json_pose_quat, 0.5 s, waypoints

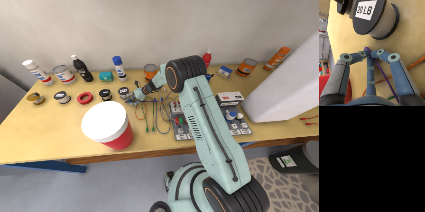R 539 380 17, -1 79 -62, 1 -62 -79, 6, tips 0 -15 147, 9 1 144, -9 1 144. Base. Head -5 55. Camera 41 204 639, 57 -5 -82, -9 -100 0
{"arm": {"position": [0.539, 0.380, 0.017], "rotation": [0.437, -0.899, -0.006, 0.003], "gripper": 0.006, "thumb": [0.000, -0.015, 0.147], "index": [0.009, 0.001, 0.144], "middle": [-0.009, 0.001, 0.144]}, "base": [0.000, 0.000, 0.000], "head": [-0.086, 0.958]}

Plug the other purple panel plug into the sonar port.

{"arm": {"position": [0.498, 0.297, 0.110], "rotation": [0.392, -0.889, -0.208, -0.112], "gripper": 0.000, "thumb": [0.000, -0.010, 0.144], "index": [-0.008, -0.004, 0.133], "middle": [0.007, -0.003, 0.134]}}
